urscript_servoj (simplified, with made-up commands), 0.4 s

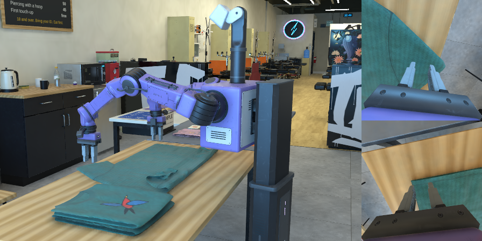R joints 96 24 59 47 88 90 71, 655 -269 849, -4 -1 -100, -98 -18 4, 34. L joints 114 11 16 58 -4 -69 -52, 640 257 854, 0 0 -100, 98 18 -1, 34. Torso joints 711. Base. Camera -634 1476 1346, 54 -82 -18, -84 -54 0
right: servoj([1.6740, 0.4174, 1.0308, 0.8138, 1.5332, 1.5779, 1.2322])
right: rq_move(164)
left: servoj([1.9835, 0.1920, 0.2845, 1.0197, -0.0651, -1.2011, -0.8996])
left: rq_move(163)
set_torso([0.711])
set_base([0.000, 0.000, 0.0000])

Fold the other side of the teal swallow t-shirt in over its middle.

right: servoj([1.5955, 0.3155, 1.0385, 0.6126, 1.5538, 1.5960, 1.1442])
left: servoj([1.8681, 0.1667, 0.2991, 0.8544, -0.0445, -1.2450, -0.9138])
set_base([0.000, 0.000, 0.0006])
